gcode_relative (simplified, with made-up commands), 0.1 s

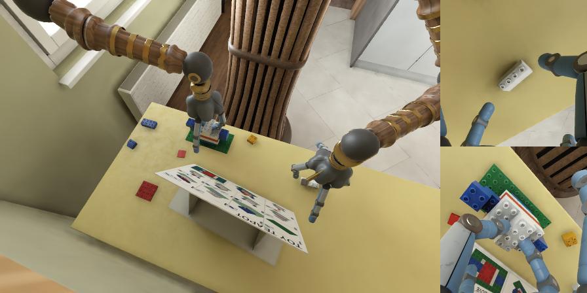R 382 -109 806, -2 4 -100, 1 100 4, 25, tips 0 -20 178, 115 0 177, 1 25 178, -116 0 177. L 440 331 749, 0 0 -100, 7 -100 0, 106, tips 0 63 179, 146 0 158, 0 -63 179, -146 0 157. Base. Camera 785 94 1493, -43 -16 -89, -35 94 0

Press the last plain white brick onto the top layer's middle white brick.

T1 G91 G1 X0.0 Y0.2 Z0.7 A0.0 B0.0 C0.0 S27.3
T1 M100 (middle) -0.5 1.4 -0.1
